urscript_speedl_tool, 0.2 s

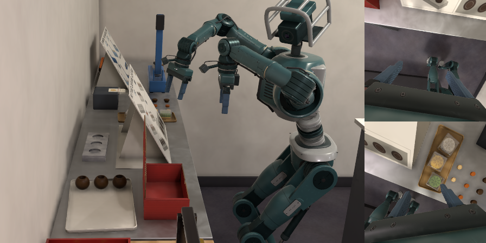R -7 628 2085, -22 98 -3, -66 -12 74, 75. L 173 557 1733, -2 100 0, 1 0 100, 110. Base. Camera 1633, 2 34 94, 100 -5 0

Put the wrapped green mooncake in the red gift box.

speedl(in_tool([0.003, 0.074, 0.059, -0.05, 0.14, 1.47]), a=5) # right
rq_move(81) # right
speedl(in_tool([0.000, 0.000, 0.000, 0.00, 0.00, 0.00]), a=5) # left
rq_move(0) # left
set_base([0.000, 0.000, 0.00])
